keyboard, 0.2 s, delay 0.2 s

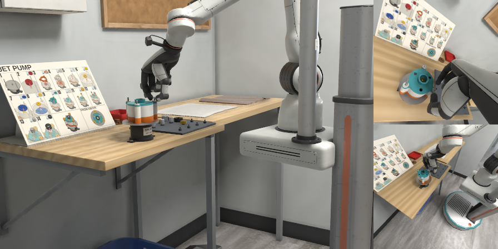R -114 196 1556, -1 100 -2, -58 1 82, 16, tips 24 40 155, 25 93 156, 9 62 105, -14 57 94, -30 55 85. Base. Camera 1174, 0 18 98, 100 2 0

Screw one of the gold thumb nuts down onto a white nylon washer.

> d1 r10 w20 e6
